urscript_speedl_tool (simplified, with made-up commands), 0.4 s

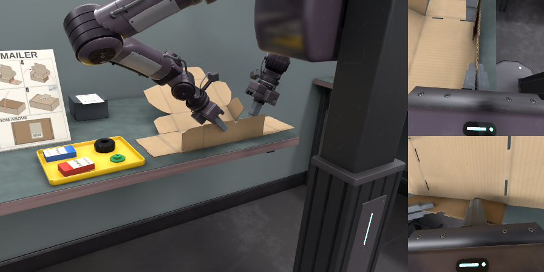R 176 384 1123, -37 91 -18, 78 40 48, 0. L 77 384 1040, 60 71 38, 52 1 -85, 3. Base. Camera 447, 2 37 93, 100 -4 0

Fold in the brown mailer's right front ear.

right: speedl(in_tool([0.001, 0.003, 0.001, 0.00, 0.00, 0.00]), a=5)
right: rq_move(255)
left: speedl(in_tool([0.000, 0.000, 0.000, 0.00, 0.00, 0.00]), a=5)
left: rq_move(255)
set_base([0.000, 0.000, 0.000])
